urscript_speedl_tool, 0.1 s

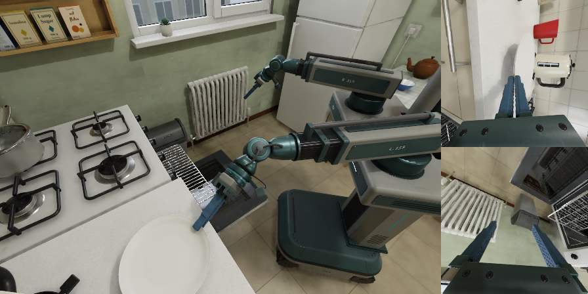R 154 570 1061, -48 82 30, -53 1 -85, 80. L -64 477 231, -63 43 -65, -30 -90 -31, 3. Camera 1441, -2 68 73, 100 2 0

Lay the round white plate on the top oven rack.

speedl(in_tool([0.000, 0.000, 0.000, 0.00, 0.00, 0.00]), a=5) # right
rq_move(0) # right
speedl(in_tool([0.010, -0.005, -0.001, -0.10, 0.02, -0.04]), a=5) # left
rq_move(255) # left
